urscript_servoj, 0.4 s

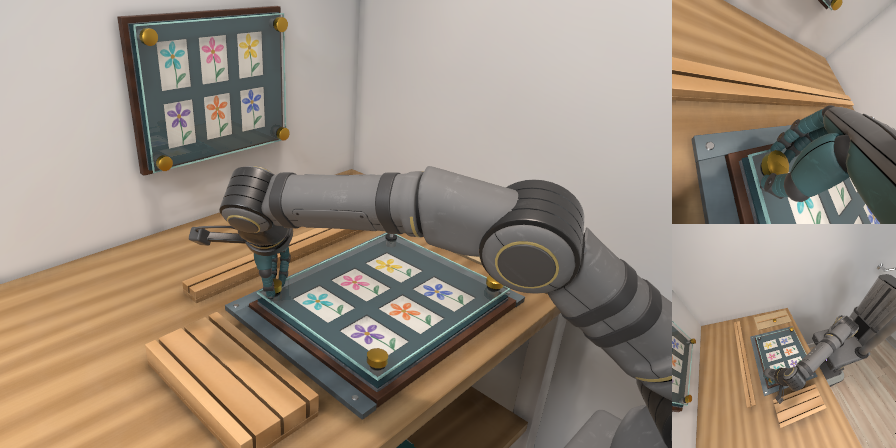R joints -39 43 -19 59 -25 74 86, 580 165 50, 0 0 -100, 58 -82 0, 21, tips 11 21 105, 20 55 105, 4 54 104. Torso joints 420. Base. Camera 12 585 511, 64 -62 -45, -68 -73 2
servoj([-0.6770, 0.7501, -0.3298, 1.0332, -0.4307, 1.2907, 1.5027])
rq_move(190)
set_thumb([0.011, 0.021, 0.105])
set_index([0.020, 0.055, 0.105])
set_middle([0.004, 0.054, 0.104])
set_torso([0.420])
set_base([0.000, 0.000, 0.0000])

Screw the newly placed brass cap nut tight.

servoj([-0.3671, 0.4238, -0.0288, 1.5096, -0.2971, 0.6087, 0.4894])
rq_move(170)
set_thumb([0.011, 0.019, 0.104])
set_index([0.020, 0.059, 0.105])
set_middle([0.004, 0.057, 0.104])
